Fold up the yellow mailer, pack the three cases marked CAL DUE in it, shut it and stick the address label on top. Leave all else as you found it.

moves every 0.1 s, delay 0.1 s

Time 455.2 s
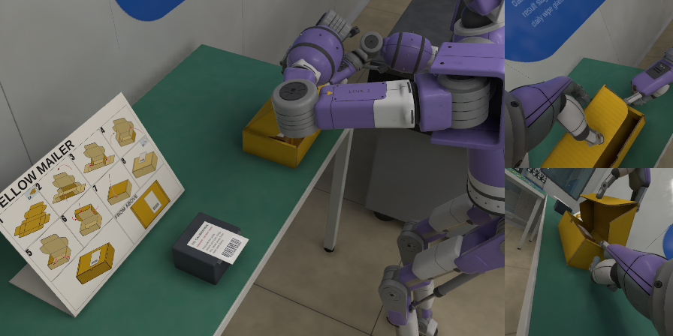C544 R554754586469593480421463450000t526584587i528646593m505540564r490538559e655718588 L534712560501600499563499422069t516496625i521414625m504412625r488415621e521670471

R508492498i503496506 L500479499t499503500i500495500m500498500r500494500
R514487498502499498500i497496506 L499489498t499505500
R520485499503499497500i490495506 L499496496t499507500
R520484507503499495500i490498503 L498500493499500499500
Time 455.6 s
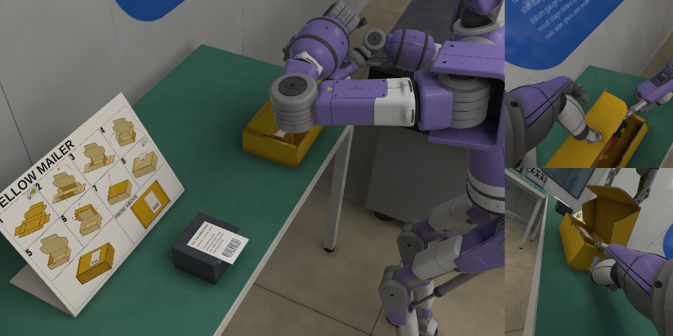C544 R557750585471594481421466450000t526584587i533643598m505540564r490538559e659716589 L534703559497600504562505422069t515495625i521411625m504411625r488411622e520666469

R517483517504499494500i496501498 L496501490498500499500t500503499m500499500
R508480528506497491500i501503496 L496502490498501499500t500499500
R499477535507496489500i503504495 L496502491498500499500
R482477532508495488500e458483528 L497501493499500499500
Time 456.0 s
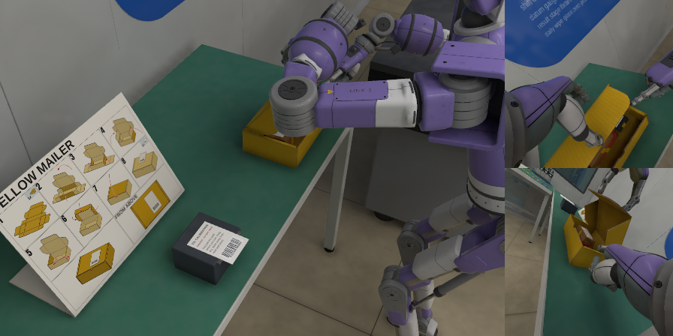C544 R564743592481597488419477446000t526584587i525641601m505540564r490538559e662709596 L533703555498600502562502422074t515499624i521410625m504410625r488410621e520665465

R466477527510494486500e439486524 L498501494499500499500t500498500
R457478522511493486500e429484517
R454478520511493487500e426480510 L499501499
R452477515512493488500i500501498
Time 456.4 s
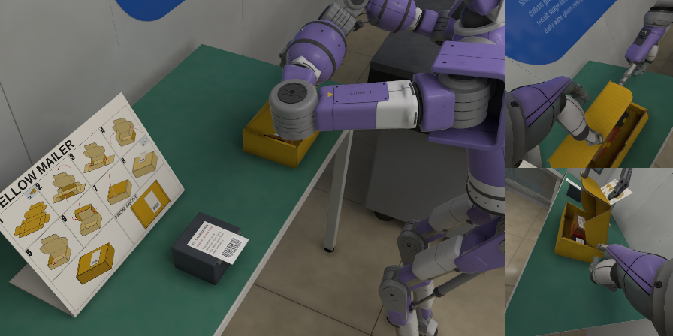C544 R553733605501600501422501437000t526584587i527644596m505540564r490538559e638702607 L532703552500600500562500422072t515497625i521410625m504410625r488410621e519665463

R453480507512493488500
R456485492511493489500
R460491474511494491500i501503496
R461496463511494491500
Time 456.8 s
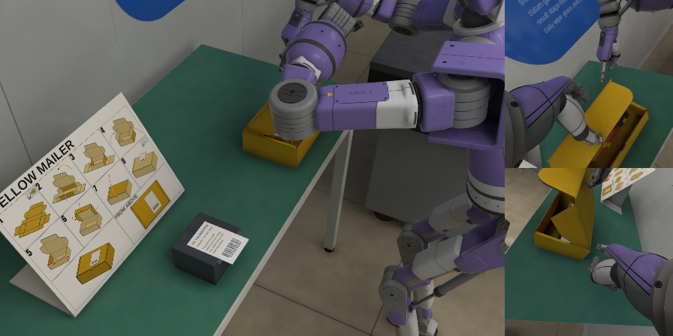C544 R533725609519596518432526431000t526584587i526643598m505540564r490538559e607690605 L532704553500600500562500422072t515497624i521410625m504410625r488410621e519665463

R464499459510494492500
R471509462508496494500
R478519468505497496500i500501498
R488523478
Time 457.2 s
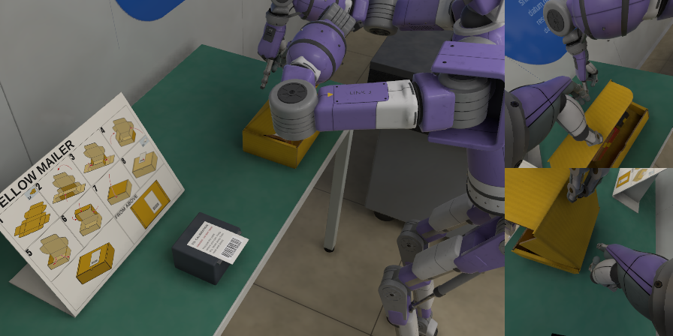C544 R518725593529589534442545432000t526584587i527645595m505540564r490538559e587685592 L532703552500600500562500422072t515496624i521410625m504410625r488410621e519665463

R496521484
R505516488i500503496
R510507490500500501500i500503496
R508503494 Lt501500500
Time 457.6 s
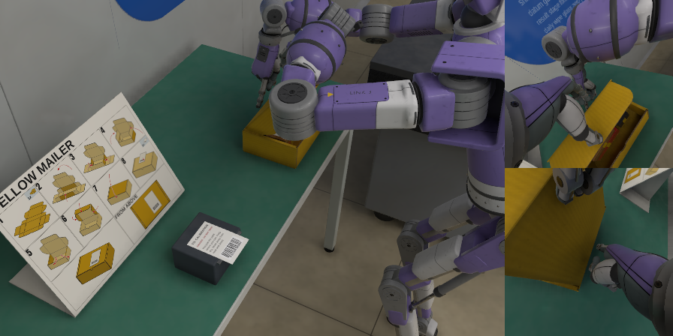C544 R516734585530588536444547432000t526584587i527644597m505540564r490538559e585688587 L532704552500600500562500422072t515496624i521410625m504410625r488410621e519665463

R503501498
Ri503504494
Ri504504494
Ri506504494 Lt499500500
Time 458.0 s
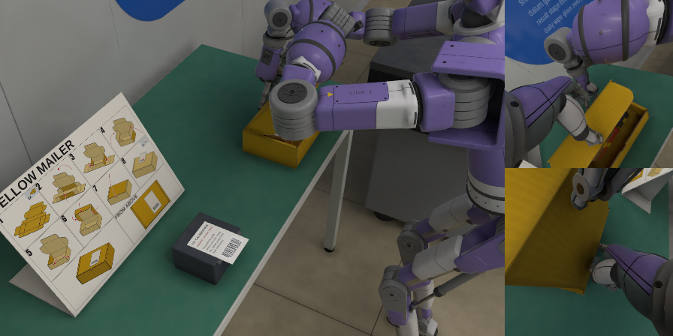C544 R518734583530588536443547432000t526584587i525645595m505540564r490538559e587690588 L532704553500600500562500422072t515497624i521410625m504410625r488410621e519665463

Ri506503494
Ri506503494
Ri503503494 L501500499
Ri501504494
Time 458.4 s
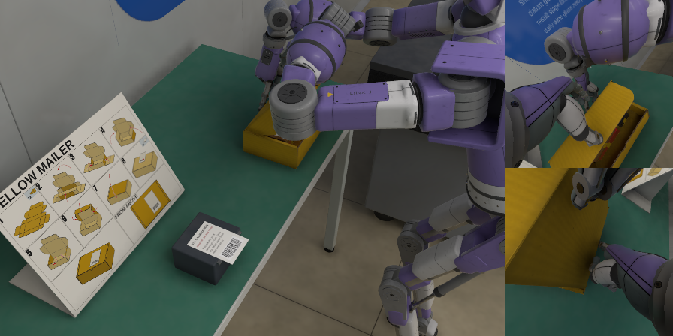C544 R518734583530588536443547432000t526584587i529648590m505540564r490538559e587690588 L532704552500600500562500422072t515497624i521410625m504410625r488410621e519665463

Ri499504494
Ri496502496
Ri495497504
Ri498496507 L502504500499500499500
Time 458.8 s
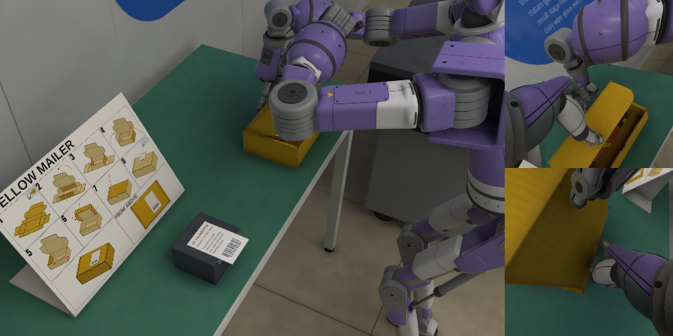C544 R518734583530588536444547432000t526584587i528652585m505540564r490538559e587690588 L533704552500600500562500422072t515497624i521410625m504410625r488410621e519666463

Ri501497504 L506511498498500498500
Ri502499502 L509517497498500498500t501500500
Ri501497503 L511521496498499499500
Ri500497504 L512522495501499501500t501499500
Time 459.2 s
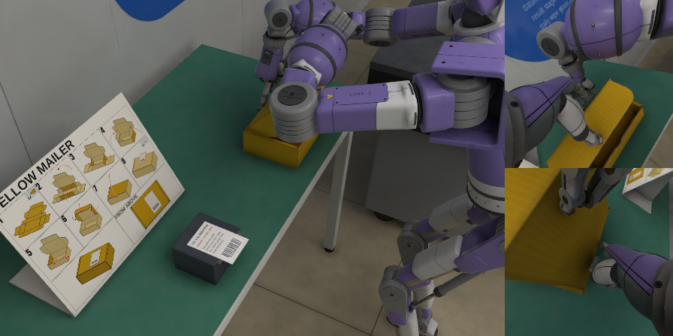C544 R518734583530588536444547432000t526584587i527647593m505540564r490538559e587690588 L535708551502600498562497422073t514497624i521410625m504410625r488410621e520668463

L512520494507500506500
L509519494512500510500e503517484
Ri500498501 L505518496514500511500
Ri500499500 L499516499514500510500t501498500
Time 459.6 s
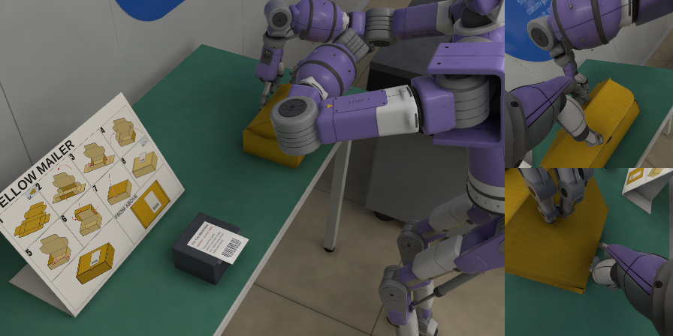C544 R518734583530589536444547432000t526584587i527644596m505540564r490538559e587690588 L539716549494600507563509423073t515498624i521409625m504410625r488410621e521675460

Ri501500499 L494514502511500509500
Ri500501499 L489512505507500506500
L486510507503500502500
L488507506500500500500t500496501
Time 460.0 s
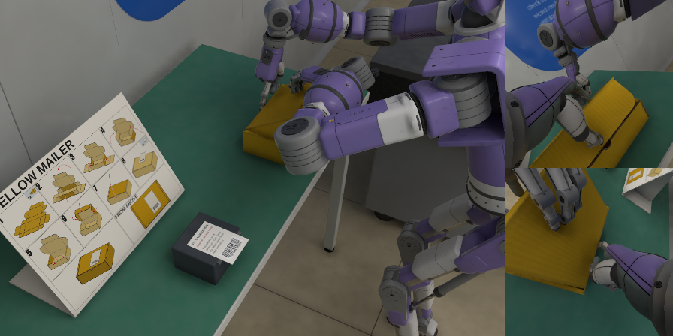C544 R518734583530588536444547432000t526584587i527643596m505540564r490538559e587690588 L537722551482596522560529426074t515499624i521409625m504410625r488410621e524682455

Ri501500501 L492503504t500495501
R500500500i502498503 L497501501500500500500t499494501
Ri503497504
Ri504496505 Lt498494500
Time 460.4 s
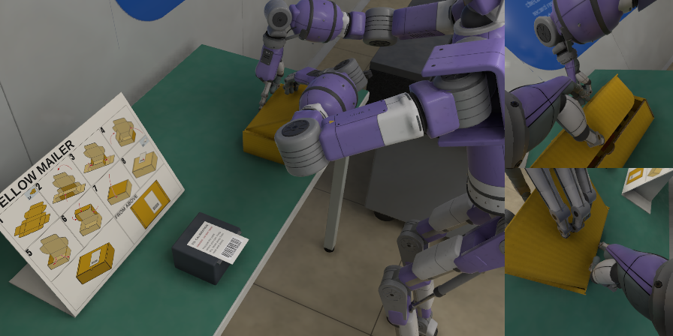C544 R518734583530589536443546432000t526584587i526644596m505540564r490538559e587690588 L534724552482596522560528425074t517499624i521409625m504410625r488410621e524682455

R500501501i505496504 L496501502499500500500t498494500
R499501502500498500500 L492502505497499498500
R499501503i504501498 L491502506496499497500t497494500
R500501502501498499500 L494504505
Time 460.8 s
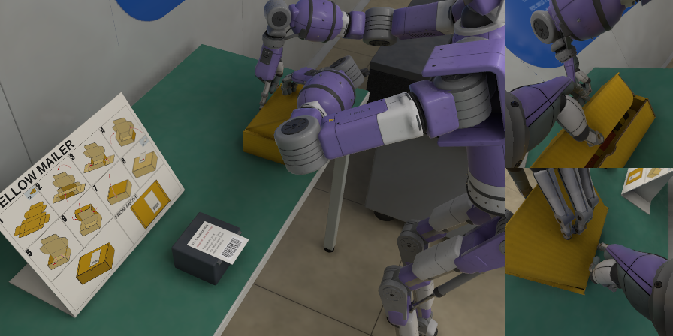C544 R518734584529589536444546431000t526584587i528642598m505540564r490538559e587690588 L532725553485597519562524425073t516498624i521409625m504410625r488410621e523682456

Ri501502496 L497506503499500499500
Ri499501498 L499507501499500499500e500499502
Ri498500499 L501508499499500499500t499494501
Ri498500501 L502509499499500499500i500501500
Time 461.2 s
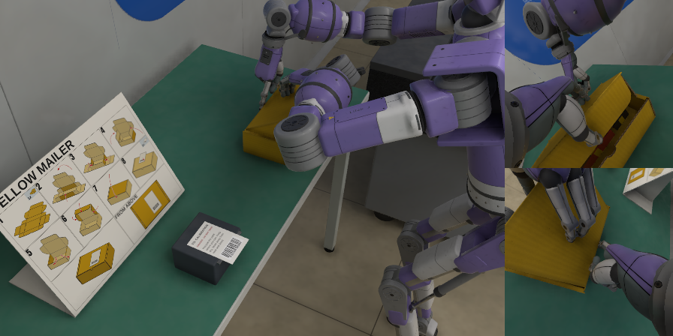C544 R518734584529588537445547431000t526584587i527644595m505540564r490538559e586690588 L532727554487598517562521425073t514497624i521409625m504410625r488410621e523681457

Ri498497504 L504509498498500499500
Ri499496506 L505509498496500497500i501503500
Ri501496506 L508508498495500496500i501504501
Ri503497504 L512507499495501496500t499493500m500503500
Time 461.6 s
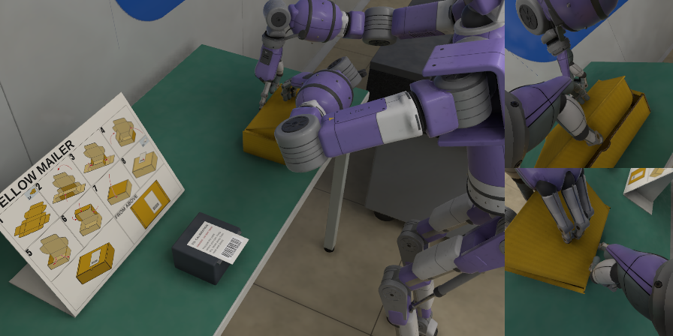C544 R518734584529588537445547431000t526584587i525642599m505540564r490538559e586690588 L533729553489598514563518425075t515497625i521407625m504407625r488410621e524682457

Ri504499501 L517508500495501496500i501506501
Ri505504494 L520509498496501497500i501507501m501506501
Ri505504494 L518510497497501498500t500499500
Ri503504494 L514512498497500498500t501504500m500503501e501504506
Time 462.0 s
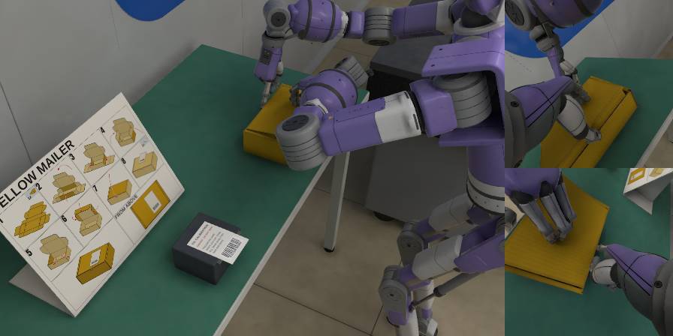C544 R518734584529588537445547431000t526584587i528641600m505540564r490538559e586690588 L540732552493599509563512424066t514491625i521411626m504409625r488410621e524684461

Ri501505494 L508510499498500498500t501505500i500501500m500503500
Ri499505494 L503505499t501504500i500498500
Ri497505494 Li499497500
Ri497504494
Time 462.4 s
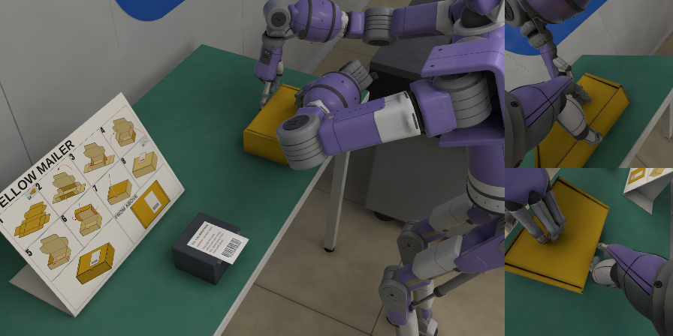C544 R518734584529588537445547431000t526584587i528646595m505540564r490538559e586690588 L543735551494600507564510423070t515495625i522412626m504410625r488410621e525685462

Ri499501498 L501502500t500501500
Ri501500500
hold
Ri501501499 Lm501502500
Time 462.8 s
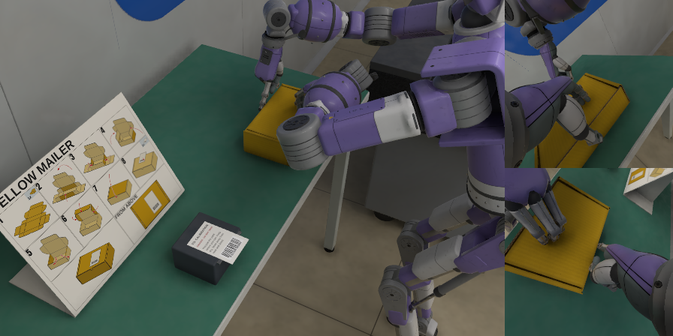C544 R518734584529588537445547431000t526584587i526646595m505540564r490538559e586690588 L543735552494600507564510423071t515496625i521410626m504410625r488410621e525685462

R500500499i501500500
Ri500499501
hold
Ri500499501
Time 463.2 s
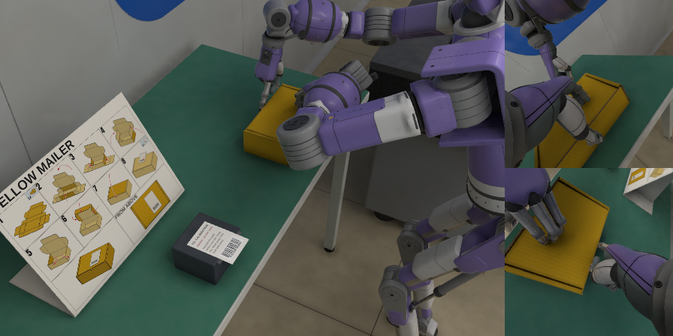C544 R518734584529588537445547431000t526584587i527645595m505540564r490538559e586690588 L543735551494600507564510423071t515496625i521410626m504410625r488410621e525685462

R500499501t497488514i498485514m500497513r501496512 L501501500i500499499m500504500r500503500
R497494502t489446536i495444531m499514550r499511548 L501494500t500494499i500505499m500508500r500508500
R493487504t489444533i495439527m499534558r498537560 L500485499t500490499i500510499m500512500r500512500
R491480505t492455519i497454513r497540544 L497477498t500490500i500512500m500512500r500512500
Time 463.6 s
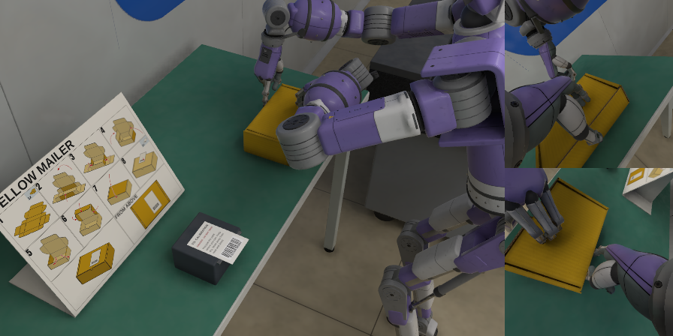C544 R517732584529588537445547431004t520556614i524611620m505541598r490537592e586689588 L543733551494600507564509423064t515493624i521413625m504416625r488415621e525685462

R492477505499501501500t498475505i498476501 L493476494501500501500t500488500i500513500m500512500r500512500
R500481502497504502500t500488502m500508503r500510503 L483483486503501502500t500489500i500512500m500512500r500512500
R513488499495508504500 L474493477505502503500t500490500i500511500m500505500r500505500e498489459
R524493496493511505500 L467497470506501505500t500492500i500504500m500505500r500504500e501489448
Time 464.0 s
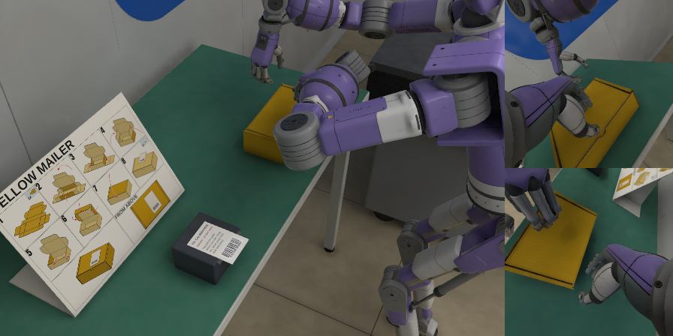C544 R516724586529590533441543432039t515521624i521575625m504574625r488574622e584684588 L538725547492599510562513423034t515479624i521429625m504431625r488430621e523680457

R530495494491512506500 L463498466506501505500t500497500i500503500e507490442
R532496494490513506500 L462499464506502505500i501500500m499500500e513489442
R533495494490513506500 L460499464507502505500t500495499i500504500m500501500e517487444
R532496493491513506500 L462499465506501504500t500499500i500501500e518487452
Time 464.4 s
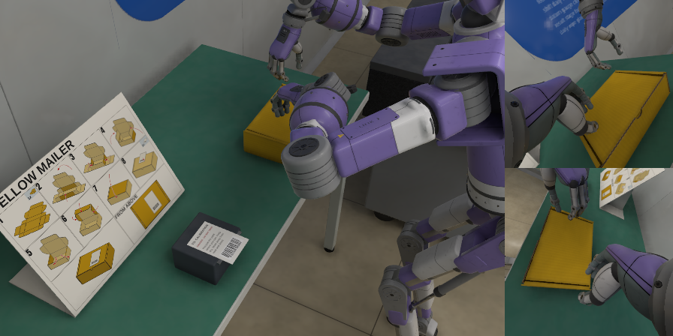C544 R529722582524596515425528440040t515519625i521575625m504574625r488575622e598695596 L521724532485597520559525423027t515475624i521433625m504433625r488433621e526675433

R530497494491513506500 L462499464506501504500t500496500i500501500e520487457
R524498495492510504500 L461498464506501504500t500501500i500499500
R516498497495506503500 L462497464505501504500
R508499498497503501500 L461497463505501504500t500501500
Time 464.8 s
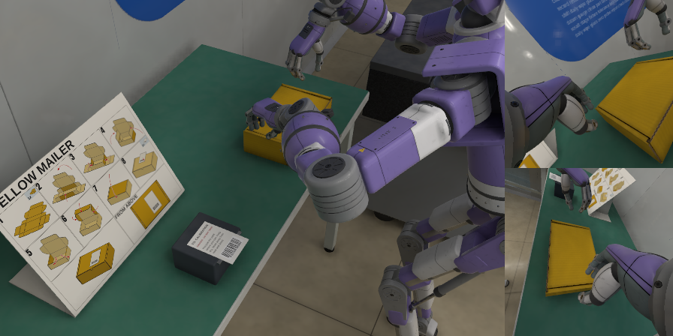C544 R540720579517599501414515451040t515519625i521575625m504574625r488575622e615703600 L504723516479594529556535425023t515472624i521434625m504434625r488433621e535669413

L462497463505501503500
R500501500 L462496463505501503500
L463495464504501503500
R500500500 L465495466504501503500
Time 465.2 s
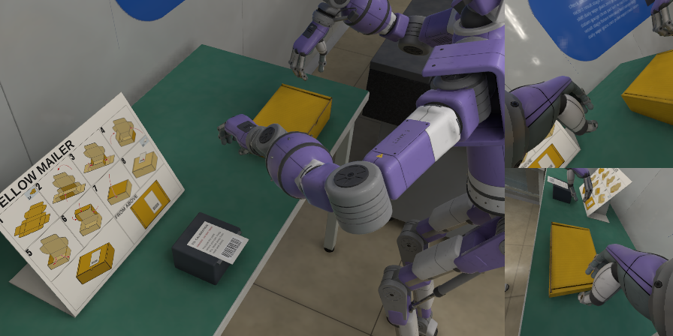C544 R541720579516599499413514452040t515519625i521575625m504574625r488575622e617704600 L487721500475590536552544427024t515472624i521434625m504434625r488433621e542664403

L468495469504501503500
L469495470503501503500
L468494469503501503500e495485504
L471496471503500502500e498495502
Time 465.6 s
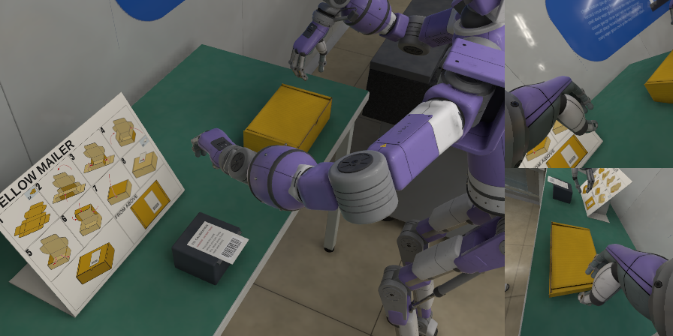C544 R541720579516599499413514452040t515519625i521575625m504574625r488575622e617704600 L472719486471586541549550429024t515472624i521434625m504434625r488433621e543657402

L480499478502500501500e498501502
L487498487e499502501
Le500501500
hold
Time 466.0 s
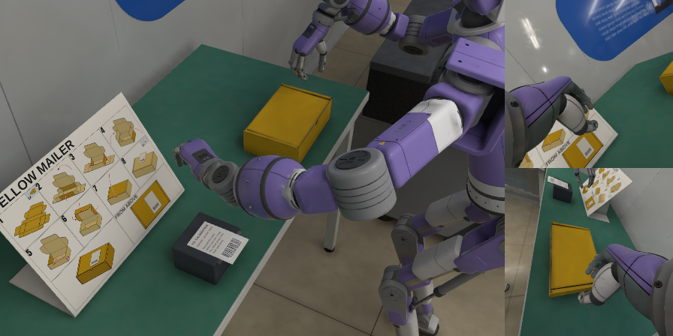C544 R541720579516599499413514452040t515519625i521575625m504574625r488575622e617704600 L465718478470585544548553430024t515472624i521434625m504434625r488433621e542656402

hold
hold
B500499503
B499496513
L500500500 B498492527
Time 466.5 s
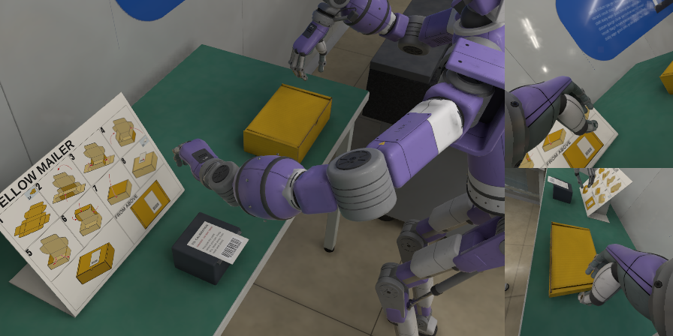C544 R541720579516599499414514452040t515519625i521575625m504574625r488575622e617704600 L465718478470585544548553430024t515472624i521434625m504434625r488433621e543656402

B497488542
B497484555
B497481563
B496479568
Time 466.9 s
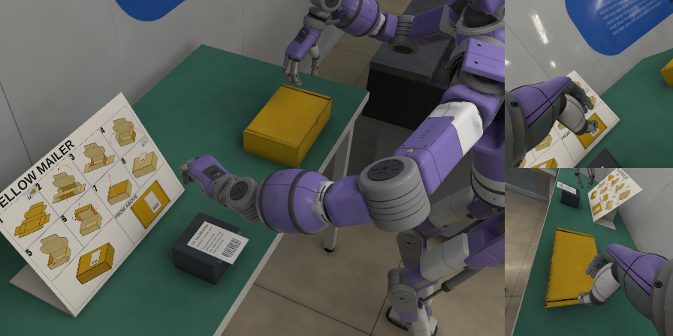C544 R535720571516599501420514442040t515519625i521575625m504574625r488575622e608704602 L471718462465585540556553436024t515472624i521434625m504434625r488433621e557656396

B496479570
B497480567
B497482563
B497485554
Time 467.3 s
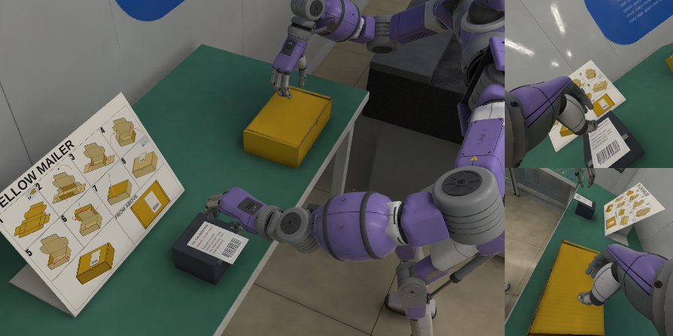C544 R526720557516599504434514426040t515519625i521575625m504574625r488575622e591704602 L487718436457585531568553449024t515472624i521434625m504434625r488433621e585656390

B497488543
B498492528
B499496514
hold
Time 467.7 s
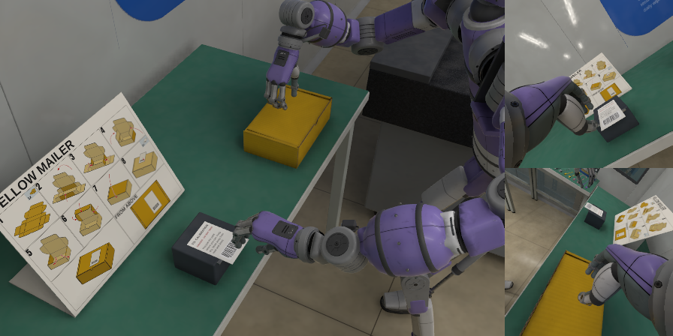C544 R522720546515599506445514418040t515519625i521575625m504574625r488575622e580704599 L500718422454585525574553459024t515472624i521434625m504434625r488433621e603656389

hold
hold
hold
L500506504502500504500
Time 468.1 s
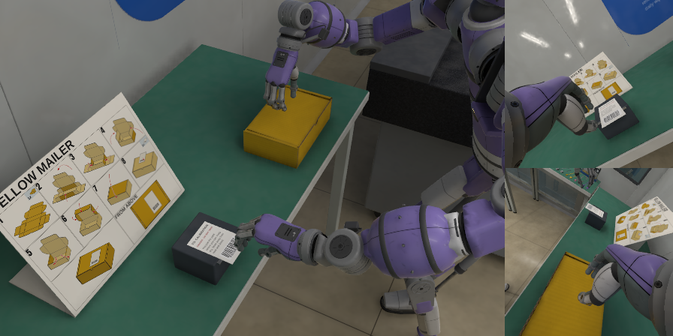C544 R522720546515599506445514418040t515519625i521575625m504574625r488575622e580704599 L500718421454585525575553459024t515472624i521434625m504434625r488433621e604656389

L501514507504500508500
L502522508506500511500
L501526511508499515500
L500529512509499517500e485528510
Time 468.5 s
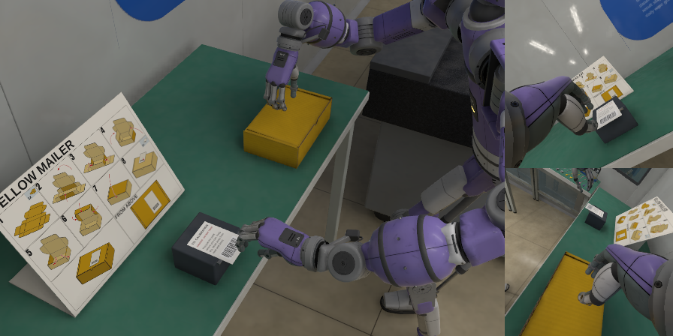C544 R522720546515599506445514418040t515519625i521575625m504574625r488575622e580704599 L500723424445578530568562462024t515472624i521434625m504434625r488433621e604663389

L498528512509499516500
L490522513506499512500
L484516514503499507500
L481509514
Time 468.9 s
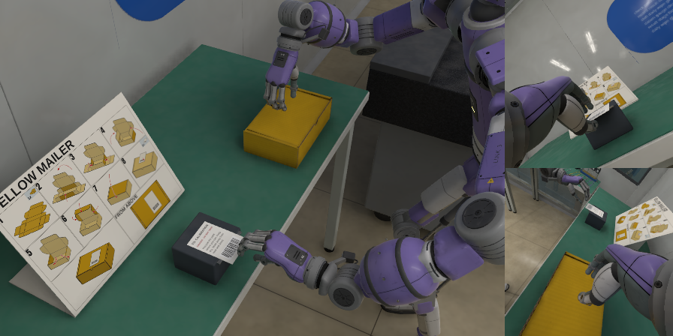C544 R522720546515599506445514418040t515519625i521575625m504574625r488575622e580704599 L498734429429560537553580472024t515472624i521434625m504434625r488433621e596675395

L483504510
L490502505
hold
hold
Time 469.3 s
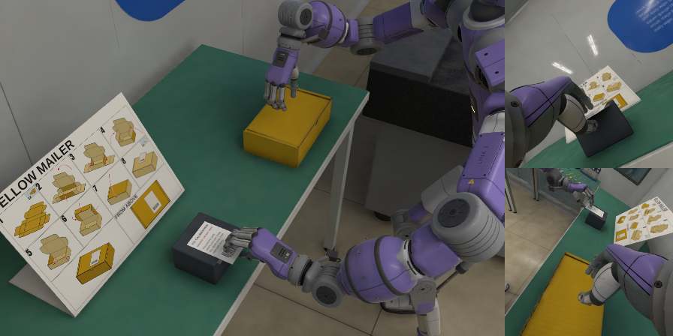C544 R522720546515599506445514418040t515519625i521575625m504574625r488575622e580704599 L491736434428557538551582473024t515472624i521434625m504434625r488433621e590680400

hold
Lt500498500i500502500m500503500r500502500
Lt500496500i500504500m500505500r500505500
Li500504500m500505500
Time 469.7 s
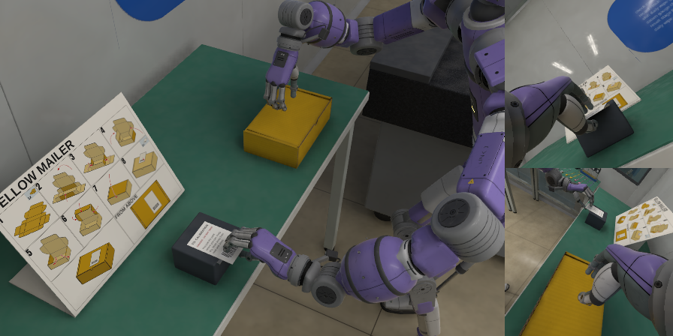C544 R522720546515599506445514418040t515519625i521575625m504574625r488575622e580704599 L491736434427558538551582473021t515471624i521435625m504436625r488434621e590680400

Lt500496500i500505500m500505500r500505500
Lt500497500i500505500m500505500r500505500
Lt500497500i500505500m500505500r500505500
Lt500497500i500505500m500505500r500505500
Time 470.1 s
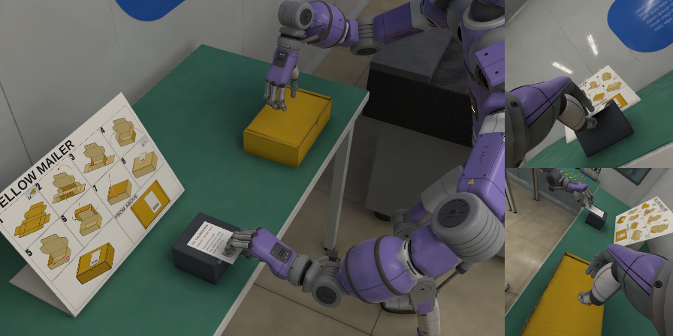C544 R522720546515599506445514418040t515519625i521575625m504574625r488575622e580704599 L491736434427558538551582473010t515467624i521441625m504442625r488440622e590680400

Lt500496500i500505500m500505500r500505500
Li500505500m500505500r500505500
Lt500496500i500505500m500500499r500505500
Lt500498500i500502500m500502499r500504500
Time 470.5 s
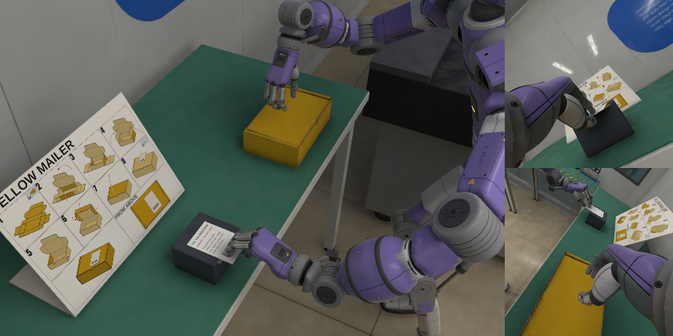C544 R522720546515599506445514418040t515519625i521575625m504574625r488575622e580704599 L491736434427557538551582473005t515465625i521446626m504446626r488447622e590680399

Lt500492497i500504498m500504498r500505500
L499499501
L498492501t500490497i500505498m500505499r500501499
L497484501r500503499
